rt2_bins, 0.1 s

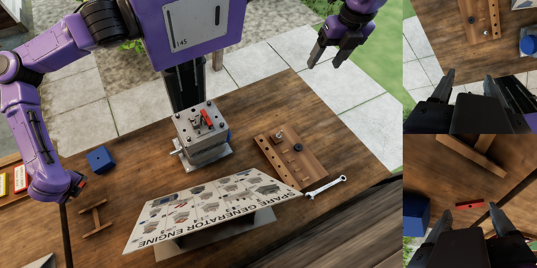R 299 -592 834, -27 -21 -94, 64 -77 0, 76. L 390 268 1127, 0 0 -100, -42 -91 0, 60. Base. Camera 643 -215 1539, -43 16 -89, 42 91 -4

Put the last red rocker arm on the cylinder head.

0 128 128 127 128 128 128 48 128 128 128 128 128 128 92 128 128 128
